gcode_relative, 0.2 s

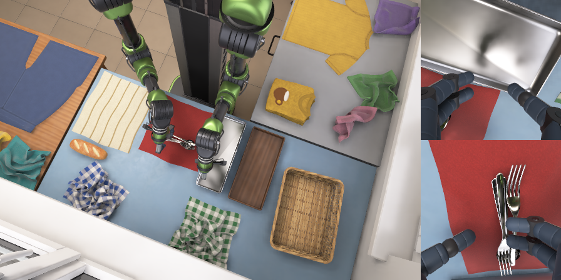R 386 28 66, -1 6 -100, -100 0 1, 34, tips 0 -26 129, 12 25 131, -12 25 131. L 431 235 64, 0 0 -100, 97 23 0, 44, tips 0 31 146, 12 -30 147, -12 -30 147. Base. Camera 583 305 1268, -22 -8 -97, -36 93 1

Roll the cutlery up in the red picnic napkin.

T1 G91 G1 X13.1 Y-24.8 Z-1.1 A-1.3 B0.2 C0.0 S42.8
T1 M100 (thumb) 0.0 -1.8 0.1
T1 M100 (index) 0.0 2.7 0.1
T1 M100 (middle) 0.0 2.7 0.1
T2 G91 G1 X2.2 Y-17.6 Z0.9 A0.0 B0.0 C-1.2 S42.3
